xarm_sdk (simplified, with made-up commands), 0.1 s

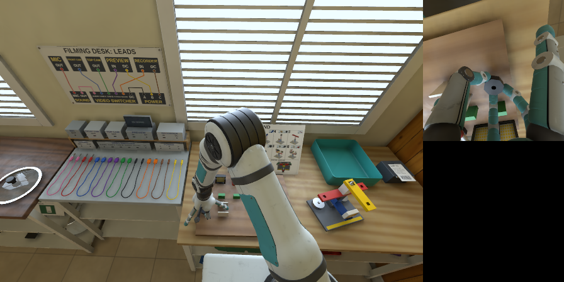R 422 240 831, 0 0 -100, 92 39 0, 31, tips 0 -23 146, 103 -33 138, 14 19 146, -14 19 146, -105 -34 136. Base. Camera 24 192 1720, 70 2 -71, 4 -100 0
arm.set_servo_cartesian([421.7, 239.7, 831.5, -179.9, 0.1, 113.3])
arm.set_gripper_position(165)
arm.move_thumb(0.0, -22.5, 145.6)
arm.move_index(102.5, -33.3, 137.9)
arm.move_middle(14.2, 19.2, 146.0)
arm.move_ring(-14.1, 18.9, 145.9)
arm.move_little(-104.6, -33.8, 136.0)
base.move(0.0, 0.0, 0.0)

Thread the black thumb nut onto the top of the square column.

arm.set_servo_cartesian([427.7, 218.0, 860.2, -179.9, -0.1, 116.0])
arm.set_gripper_position(86)
arm.move_thumb(0.0, -11.3, 140.3)
arm.move_index(97.2, -31.9, 141.3)
arm.move_middle(8.3, 11.5, 142.0)
arm.move_ring(-8.2, 11.3, 141.9)
arm.move_little(-98.6, -31.8, 140.0)
base.move(-0.1, 0.0, 0.0)
